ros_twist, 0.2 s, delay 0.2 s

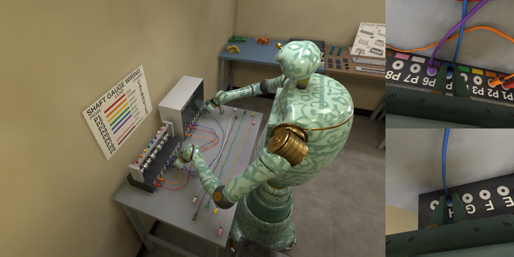R 580 -320 44, 66 1 -75, -1 100 1, 13. L 566 187 44, 64 1 -77, -1 100 1, 13. Base. Camera 121 799 1014, 32 -65 -68, -92 -40 -5

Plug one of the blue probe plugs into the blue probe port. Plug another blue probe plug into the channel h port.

right_twist: {linear: {x: 0.000, y: 0.000, z: 0.000}, angular: {x: 0.00, y: 0.00, z: 0.00}}
right_gripper: {position: 0.000}
left_twist: {linear: {x: 0.009, y: -0.001, z: 0.001}, angular: {x: 0.00, y: 0.00, z: 0.00}}
left_gripper: {position: 0.000}
cmd_vel: {linear: {x: 0.000, y: 0.000}, angular: {z: 0.00}}
